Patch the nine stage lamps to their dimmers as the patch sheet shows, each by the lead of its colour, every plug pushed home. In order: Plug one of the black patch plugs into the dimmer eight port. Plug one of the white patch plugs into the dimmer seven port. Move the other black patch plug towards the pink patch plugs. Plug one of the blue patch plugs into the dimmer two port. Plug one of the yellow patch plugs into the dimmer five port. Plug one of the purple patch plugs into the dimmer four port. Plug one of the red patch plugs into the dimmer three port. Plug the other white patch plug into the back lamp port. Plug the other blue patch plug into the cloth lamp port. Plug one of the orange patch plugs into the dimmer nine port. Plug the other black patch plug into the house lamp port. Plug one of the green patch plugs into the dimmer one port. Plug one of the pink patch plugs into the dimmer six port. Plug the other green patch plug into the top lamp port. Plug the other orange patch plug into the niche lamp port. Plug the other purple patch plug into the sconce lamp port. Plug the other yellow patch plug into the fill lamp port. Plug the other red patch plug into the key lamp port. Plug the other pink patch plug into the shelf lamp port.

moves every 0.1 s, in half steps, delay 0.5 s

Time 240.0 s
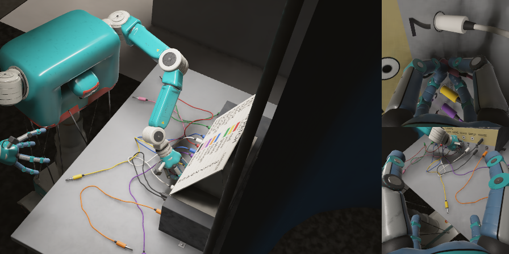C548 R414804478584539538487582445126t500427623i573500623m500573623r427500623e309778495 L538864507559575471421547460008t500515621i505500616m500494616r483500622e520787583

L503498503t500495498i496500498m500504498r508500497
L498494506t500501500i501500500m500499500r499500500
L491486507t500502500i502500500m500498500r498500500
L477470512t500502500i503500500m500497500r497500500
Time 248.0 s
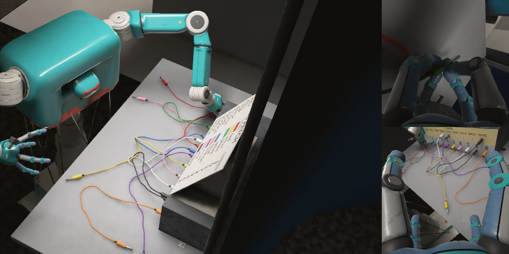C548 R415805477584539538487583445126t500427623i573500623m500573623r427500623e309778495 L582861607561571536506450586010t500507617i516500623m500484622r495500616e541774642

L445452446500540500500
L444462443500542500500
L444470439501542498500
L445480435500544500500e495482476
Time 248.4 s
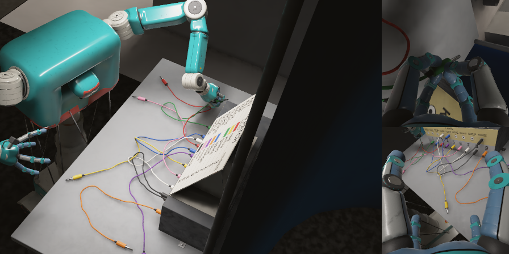C548 R415805477584539538487583445126t500427623i573500623m500573623r427500623e309779495 L573844599567571524523450584010t500507617i516500623m500484622r495500616e537763645

L448490434500544500500e497486472
L452502434498544499500e500498470
L457518433500542500500
L473536436500532500500
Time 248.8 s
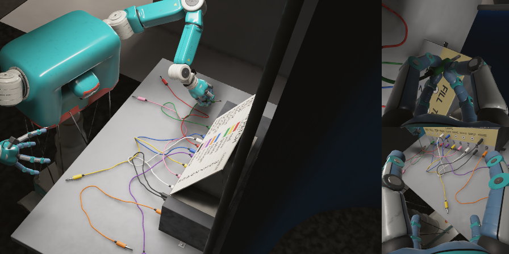C548 R415805477584539538487583445126t500427623i573500623m500573623r427500623e309778495 L561835586571570502547450573010t500507617i516500623m500484622r495500616e535758644

L492548444500520500500
L506548461
L511538479
L508520492
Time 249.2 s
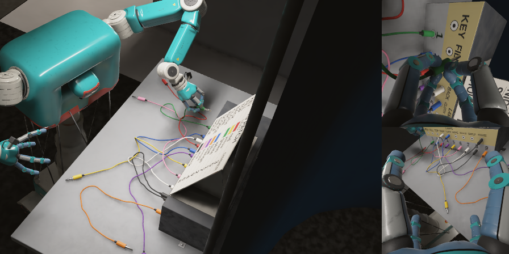C548 R414805477584539538487583445126t500427623i573500623m500573623r427500623e309778495 L550835571569570479567449554010t500507617i516500623m500484622r495500616e535757637

hold
hold
hold
hold
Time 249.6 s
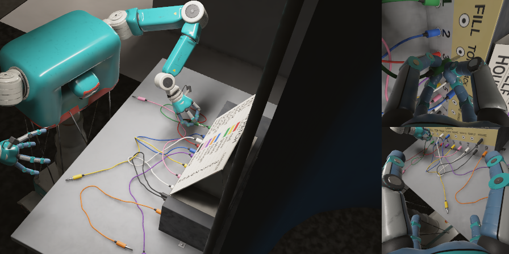C548 R415805477584539538487583445126t500427623i573500623m500573623r427500623e309778495 L549846560566570471574449544010t500507617i516500623m500484622r495500616e537765628

hold
L502496501
L509498495498500499500
L513498490
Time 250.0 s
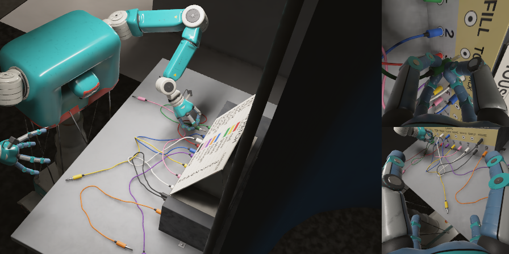C548 R414805477584539538487583445126t500427623i573500623m500573623r427500623e309778495 L549847560566570471574449544010t500507617i516500623m500484622r495500616e538765628

L513498490
L511496494
L508496497
L508496497
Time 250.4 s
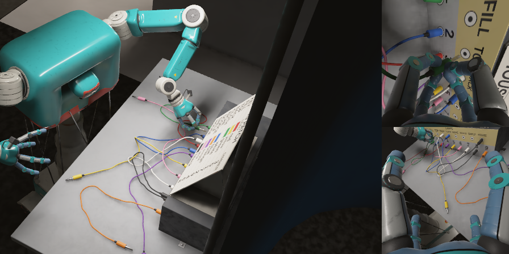C548 R414805477584539538487583445126t500427623i573500623m500573623r427500623e309778495 L550847560566570471574449545010t500507617i516500623m500484622r495500616e538766628

L508496497
L505496498
L503496499
hold
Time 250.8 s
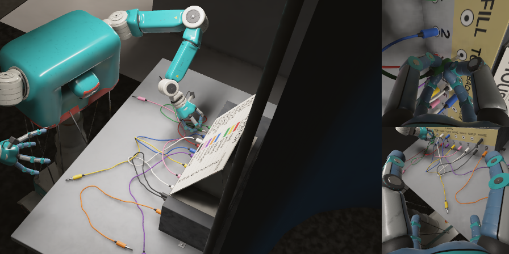C548 R415805477584539538487583445126t500427623i573500623m500573623r427500623e309778495 L553847558566569471574449545010t500507617i516500623m500484622r495500616e538766627

hold
hold
hold
hold
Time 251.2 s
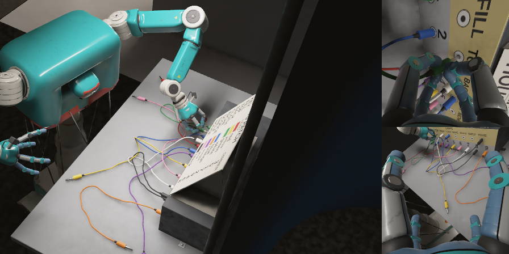C548 R415805477584539538487583445126t500427623i573500623m500573623r427500623e309778495 L554847557566569471574449545010t500507617i516500623m500484622r495500616e538766627

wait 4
L508496497
L518496495t500492495i472500481m500527482r513500492
L523498492t500491494i471500479m500528480r514500490
L530498491i470500479
L533498490e498498495
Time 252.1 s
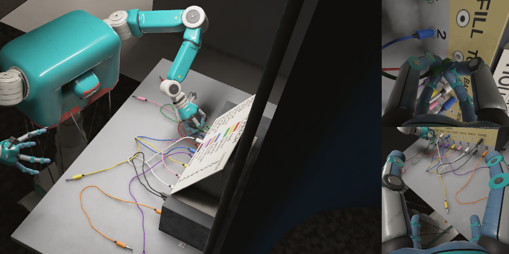C548 R415805477584539538487583445126t500427623i573500623m500573623r427500623e309778495 L554847557566569471573449545010t500507617i516500623m500484622r495500616e538766627

L533496488m500527482
L532498488
L526498491
Lr513500492
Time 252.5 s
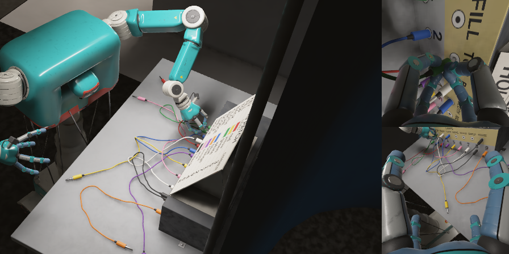C548 R414805477584539538487582445126t500427623i573500623m500573623r427500623e309778495 L557847556565570471574449544008t500507617i517500623m500485621r496500615e538767627

hold
hold
hold
hold
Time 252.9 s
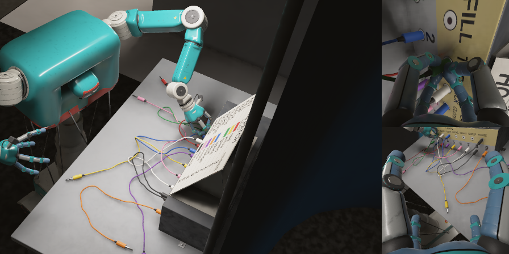C548 R414804478584539538487582445126t500427623i573500623m500573623r427500623e309778495 L560847555565570471574450544008t500507617i517500623m500485621r496500615e538766627

hold
hold
hold
hold
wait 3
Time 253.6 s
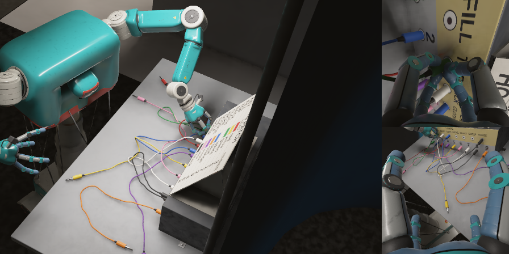C548 R414804478584539538487582445126t500427623i573500623m500573623r427500623e309779495 L560847555565570471574450544008t500507617i517500623m500485621r496500615e538766627

hold
hold
hold
hold
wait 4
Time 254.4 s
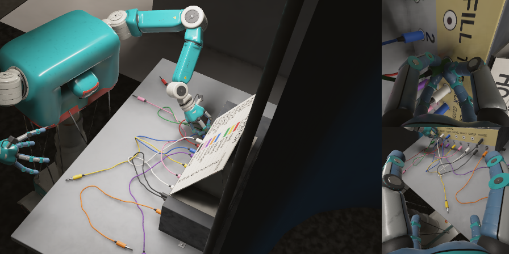C548 R414804478584539538487582445126t500427623i573500623m500573623r427500623e309778495 L560847555565570471574450544008t500507617i517500623m500485621r496500615e538766627

hold
hold
hold
hold
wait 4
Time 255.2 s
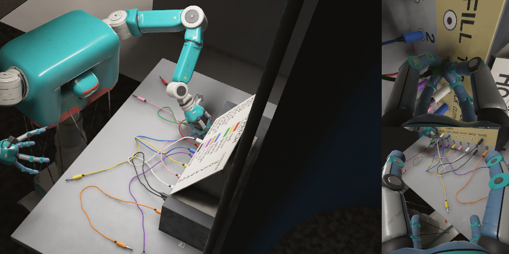C548 R414804478584539538487582445126t500427623i573500623m500573623r427500623e309778495 L560847555565570471574450544008t500507617i517500623m500485621r496500615e538766627

hold
hold
hold
hold
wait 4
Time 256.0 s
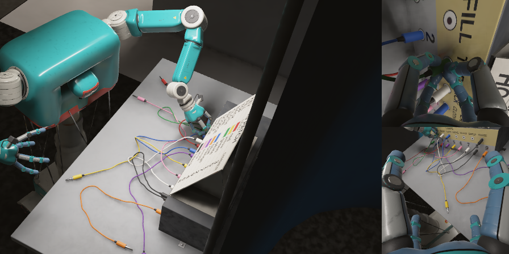C548 R414804478584539538487582445126t500427623i573500623m500573623r427500623e309778495 L560847555565570471574450544008t500507617i517500623m500485621r496500615e538766627

hold
hold
hold
hold
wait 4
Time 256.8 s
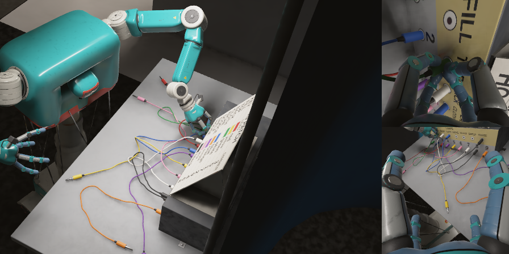C548 R414804478584539538487582445126t500427623i573500623m500573623r427500623e309778495 L560847555565570471574450544008t500507617i517500623m500485621r496500615e538766627

hold
hold
hold
hold
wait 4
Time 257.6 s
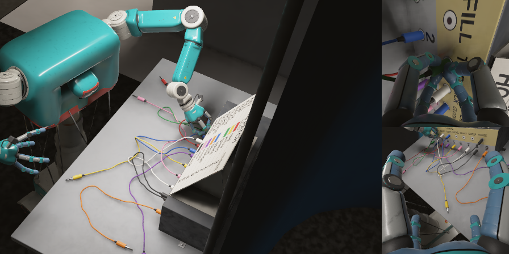C548 R414804478584539538487582445126t500427623i573500623m500573623r427500623e309778495 L560847555565570471574450544008t500507617i517500623m500485621r496500615e538766627

hold
hold
hold
hold
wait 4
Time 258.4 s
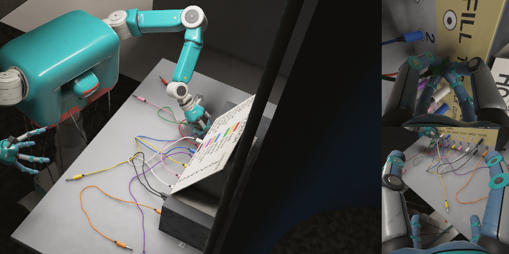C548 R414804478584539538487582445126t500427623i573500623m500573623r427500623e309778495 L560847555565570471574450544008t500507617i517500623m500485621r496500615e538766627

hold
hold
hold
hold
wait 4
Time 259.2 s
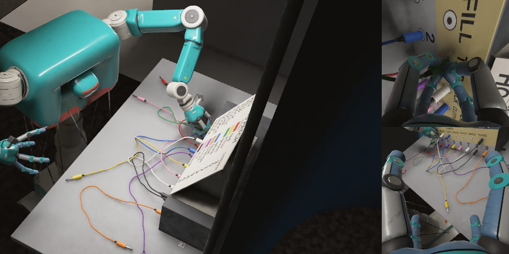C548 R414804478584539538487582445126t500427623i573500623m500573623r427500623e309778495 L560847555565570471574450544008t500507617i517500623m500485621r496500615e538766627

hold
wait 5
R511504494488496497500t500505500i495500500m500495500r504500500 L510498498i470500479m500526482
R520508489475492493500t500512500i487500500m500487500r512500500 L501498503t500498498i478500486m500518489r505500497
R523510488463488490500t500512500i488500500m500488500r512500500 L496494505t500510503i495500496m500502498r490500504
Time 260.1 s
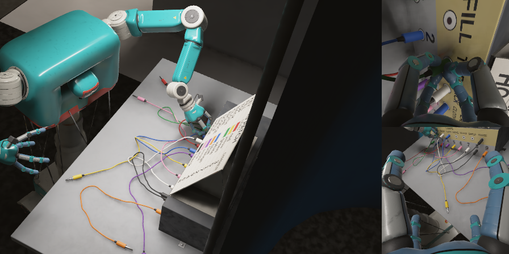C548 R414804478584539538487582445126t500427623i573500623m500573623r427500623e309778495 L560847555565570471574450544008t500507617i517500623m500485621r496500615e538766627

R518510488454484486500t500510500i488500500m500489500r511500500 L491486507t500519506i508500500m500490502r479500507
R517510492449482487500t500507500i488500500m500489500r511500500 L475470513t500517505i510500500m500488502r479500507
R517510490447482486500t500505500i488500500m500488500r511500500 L458456521t500511503i510500501m500488502
R518510488448480488500t500505500i488500500m500489500r511500500 L448448534i506500501m500494501
R521512487448480488500t500506500i488500500m500488500r511500500 L444446550501500503500i502500501m500498501r497500501
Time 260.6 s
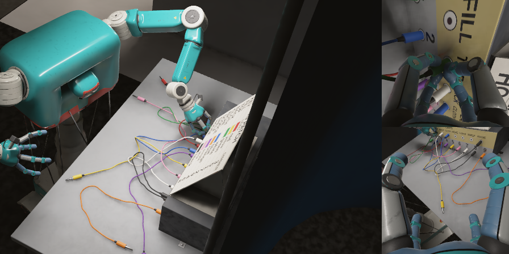C548 R417806476584541537492575435115t500435624i564500623m500564623r435500624e310778492 L560847555566570470574449545010t500508617i517500623m500485621r495500616e538766627

R523512488448480488500t500507500i488500500m500488500r511500500 L444444563507504509500m500501500e481452564
R522512490448480488500t500508500i488500500m500488500r511500500 L448440574511506516500i499500500e473448582
R520514489449480491500t500509500i488500500m500488500r512500500 L452440581514506519500
R521514487449478491500t500509500i489500500m500488500r512500500e518498479 L456442586515508520500
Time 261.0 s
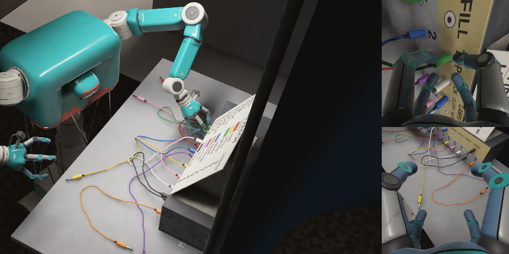C548 R421809473583545532509545411093t500445624i550500623m500551623r448500624e313778488 L554840558566569470574449545040t500526623i527500623m500473623r475500623e536761631

R523514486449476493500t500511500i495500500m500494500r508500500e518498477 L458442586515510522500
R523514486449478493500t500512500i495500500m500495500r506500500 L460442587516510524500
R523514488449478493500t500513500r504500500 L464444587517510525500e447506612
R523514488450476494500t500506498i489500497m500489497r511500497 L464444587517510527500e448522604
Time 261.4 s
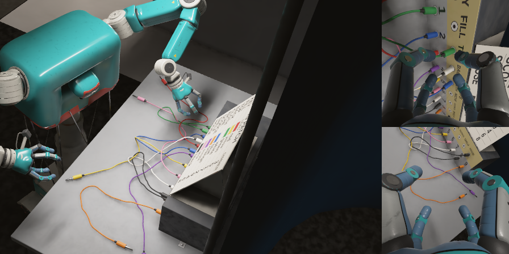C548 R426813470582551525528503404068t500455624i535500623m500536623r462500624e316777484 L541827575558577473580454539041t500527623i527500623m500473623r474500623e531751649

R523514486450474496500t500504500i499500500m500499500r502500500 L465446585516512529500e456544592
R526516485450474496500t500502500 L469448582515514531500
R526516485451474496500r497500501 L477458568515514531500
R523516486451474496500 L485468550514512528500
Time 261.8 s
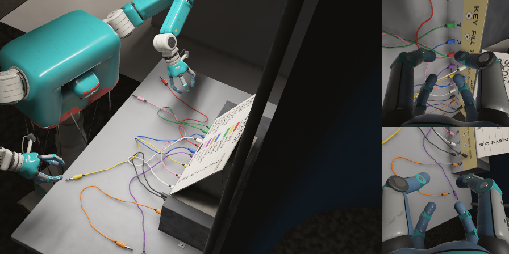C548 R431817467581555519543466416046t500469624i528500623m500528623r471500624e320776479 L533816594543588479589463528041t500527623i527500623m500473623r474500623e521750674

R523518486451474498500 L493480525509508519500
R526518485451474498500
R526516485450474500500 L499496502
R525516487452472501500
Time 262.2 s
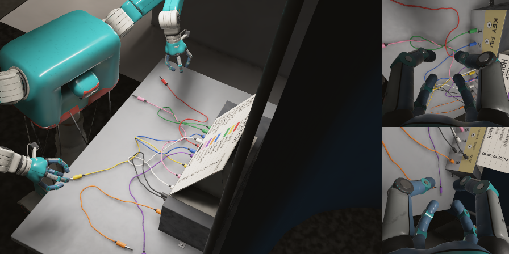C548 R437821464579559514556438445040t500473623i526500623m500526623r474500623e327772474 L525806611522597486597481516041t500527623i527500623m500473623r474500623e513760691

R525516487452472501500
R524518484452472501500
R524518484453472503500e532498481
R525518487453470503500e537498481
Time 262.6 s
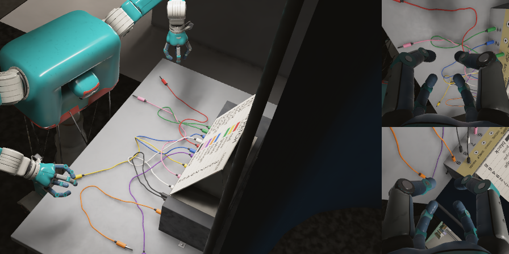C548 R441825461578562508562425478040t500473623i526500623m500527623r474500623e334768469 L524804614513599489599488511041t500527623i527500623m500473623r474500623e513762692

R525518487452470505500
R526516485452470505500
R524520484452472505500
R523520486454470506500
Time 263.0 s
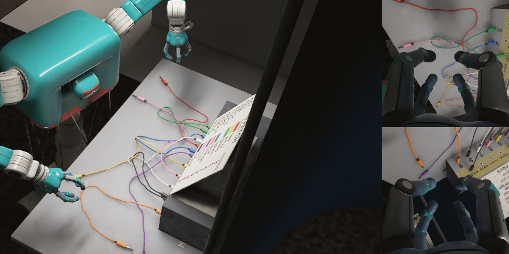C548 R448830457576565501563426525040t500473623i526500623m500527623r474500623e341766465 L524804615513599489599488511041t500527623i527500623m500473623r474500623e513762692

R525518487453470508500
R526518485453470508500
R525520487455470509500
R523522486454468511500
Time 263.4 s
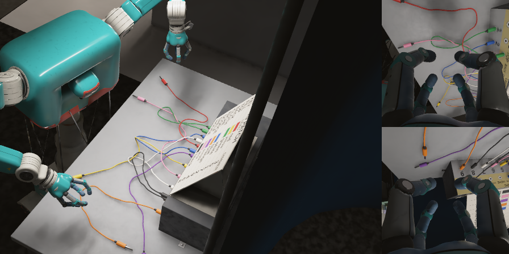C548 R453835453573568494556445562040t500473623i526500623m500527623r474500623e350765461 L524804615513599489599488512041t500527623i527500623m500473623r474500623e513761692

R525522487454468511500
R526520485456468511500
R525522487455468513500
R525522487455470513500
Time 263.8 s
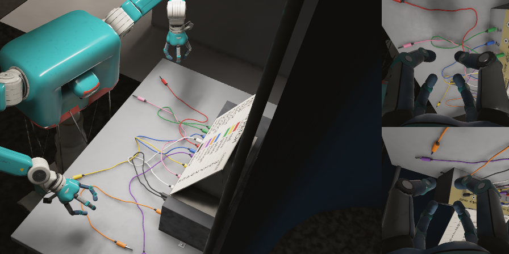C548 R458839450572569488543470585040t500473623i526500623m500527623r474500623e358766458 L524804615513599489599488512041t500527623i527500623m500473623r474500623e513761692

R525524487455470513500
R524526489456468516500
R523528488458468517500
R523526488461472514500
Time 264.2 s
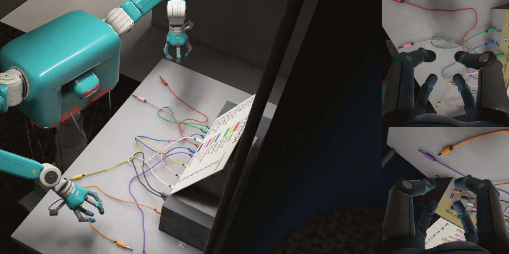C548 R464845447569570482521504598040t500473623i526500623m500527623r474500623e368768456 L524804614513599489599488512041t500527623i527500623m500473623r474500623e513761692

R522532490474482509500
R519536491
R513522495
R504504500500500500500
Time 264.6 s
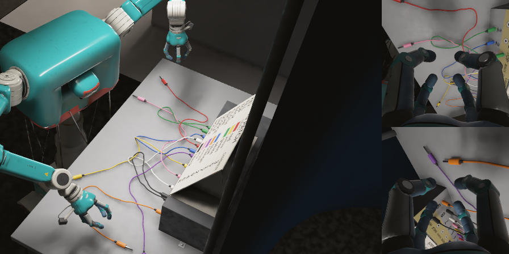C548 R469851444566571475496537593040t500473623i526500623m500527623r474500623e378770455 L524804614513599489599488512041t500527623i527500623m500473623r474500623e513761692

hold
hold
hold
hold
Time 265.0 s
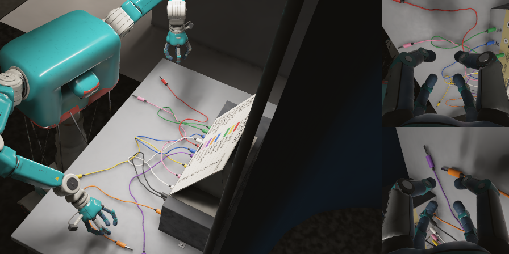C548 R473859441565571472483550585040t500473623i526500623m500527623r474500623e384774454 L524804614513599489599488512041t500527623i527500623m500473623r474500623e513761692

R498494499
hold
hold
hold
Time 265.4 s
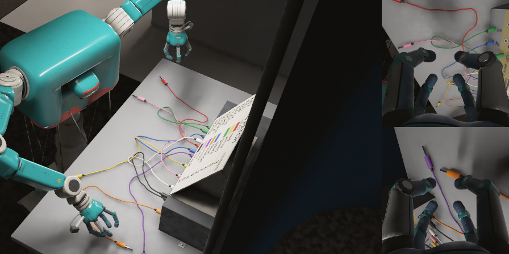C548 R474859441565571472483550585040t500473623i526500623m500527623r474500623e384774454 L524804614513599489599488512041t500527623i527500623m500473623r474500623e513761692

R525514493500498500500 Lt500509500i508500500m500492500r491500500
R548534486500496500500 Lt500517500i517500500m500484500r483500500
R552550486 Lt500523500i524500500m500476500r476500500
R538554488 Lt500526500i527500500m500473500r473500500
R522546494 Lt500526500i528500500m500472500r472500500
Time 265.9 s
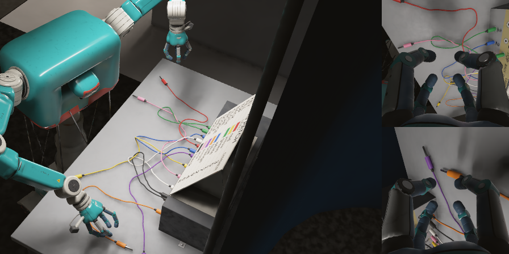C548 R474859441565571472483550585040t500473623i526500623m500527623r474500623e384774454 L524804614513599489599488511041t500527623i527500623m500473623r474500623e513761692

R510532498 L497496501t500521501i521500500m500478500r478500500
R504514500 Lt500512500i515500499m500485499r485500499
R500502500 Lt500506499
Lt500503498
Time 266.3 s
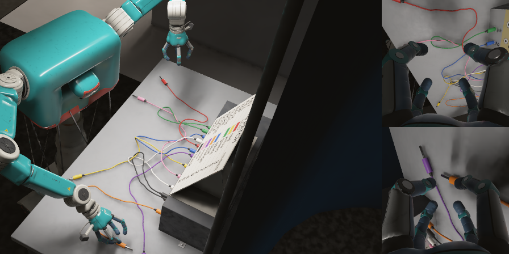C548 R484870438565571473481550585040t500473623i526500623m500527623r474500623e395783454 L525804614513599489599488511095t500555624i553500624m500447624r447500624e513761692

Lt500502500
Ri501500500 Lt500501500
hold
Rt500509500i492500500m500491500r509500500
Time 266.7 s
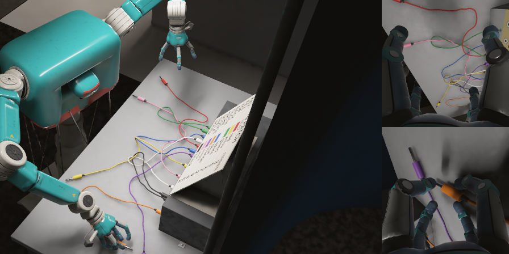C548 R485874437565571473481550585040t500473623i526500623m500527623r474500623e397787455 L525804614513599489599488512126t500571624i572500623m500428624r428500623e513761692

R498498499t500513500i488500500m500488500r513500500
R498500499t500513500i488500500m500487500r513500500
Rt500503499i496500499m500495498r505500498
R499498502t500505496i490500494m500489494r509500494
Rt500510493i481500489m500481488r516500489
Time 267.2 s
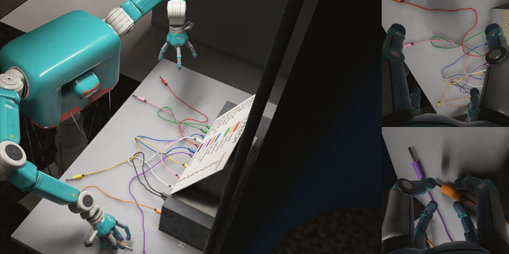C548 R485874438565571473481550585037t500475623i525500623m500525623r475500624e396787455 L524804614513599489599488512126t500573623i573500623m500427623r427500623e513761692

Rt500514491i476500485m500476485r520500487
Rt500510494r514500491
Rt500506496r509500494
Rt500506496
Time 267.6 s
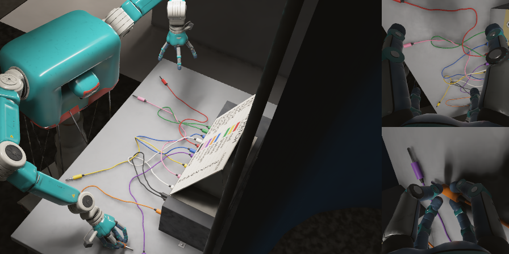C548 R484875437565571473481550585016t500487621i517500623m500517623r489500620e396788454 L524804614513599489599488511126t500573623i573500623m500427623r427500623e513761692

hold
hold
hold
hold
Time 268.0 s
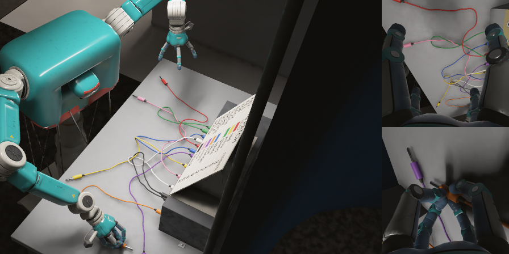C548 R485875437565571473481550585009t500493618i517500622m500515622r496500616e396788454 L524804614513599489599488511126t500573623i573500623m500427623r427500623e513761692

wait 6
R499472502
R500444504
R502420510
R506408520
R510402533e508410523
R512404542e510412528
R518410554499502502500e513424530
R520416563e517434531
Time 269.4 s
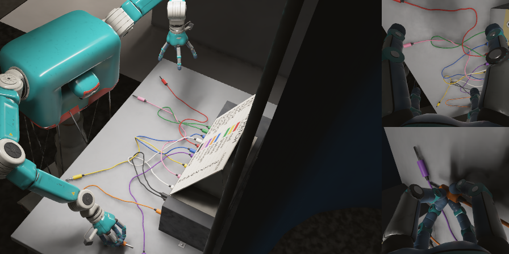C548 R485865438565571473481550585009t500493618i517500622m500515622r496500616e396779455 L524804614513599489599488512126t500573623i573500623m500427623r427500623e513761692

R525426572e522438536
R529436580
R531446585
R534452589502502501500
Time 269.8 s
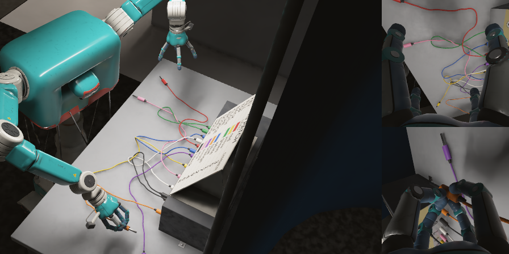C548 R487847445565571472482550585009t500493618i517500622m500515622r496500616e397762460 L525804614513599489599488512126t500573623i573500623m500427623r427500623e513761692

R536462592
R537470597
R537480597
R539486595e561486555
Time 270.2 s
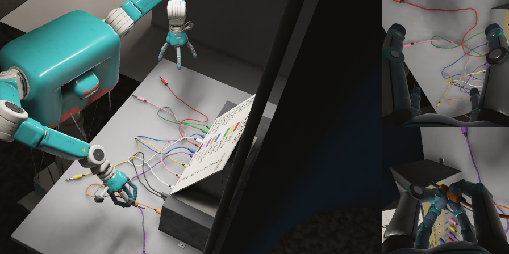C548 R494832463565571472482550585009t500493618i517500622m500515622r496500616e403751468 L525804614513599489599488512126t500573623i573500623m500427623r427500623e513761692

R542496594500502500500
R546504596
R545516592
R546524585
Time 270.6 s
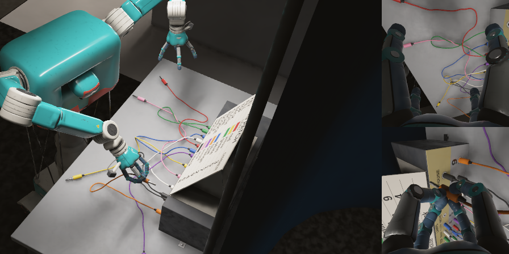C548 R503825483564571471483550585009t500493618i517500622m500515622r496500616e414746477 L524804614513599489599488512126t500573623i573500623m500427623r427500623e513761692

R548536580502502501500
R550548572e563544560
R547560553
R542564534
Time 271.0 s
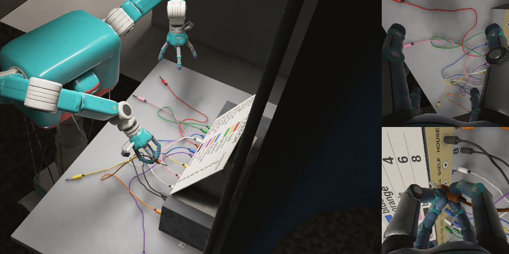C548 R512826501564571471484550585009t500493618i517500622m500515622r496500616e428747489 L524804615513599489599488512126t500573623i573500623m500427623r427500623e513761692

R532558516
R523542503
R509522500
hold
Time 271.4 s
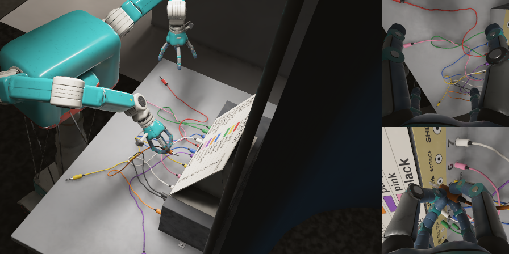C548 R523836517563572470484549586009t500493618i517500622m500515622r496500616e442756501 L525804614513599489599488512126t500573623i573500623m500427623r427500623e513761692

hold
hold
hold
hold
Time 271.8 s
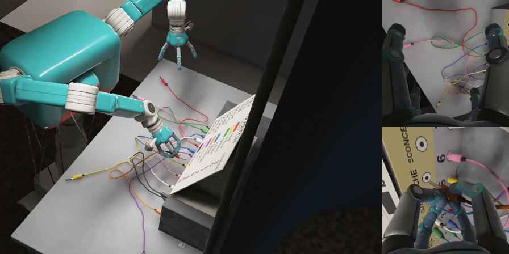C548 R529848519563572471484549586009t500493618i517500622m500515622r496500616e447766504 L525804614513599489599488512126t500573623i573500623m500427623r427500623e513761692

hold
R511494496501500503500
R521494492502500505500
R520496494
R515496496
R508496497
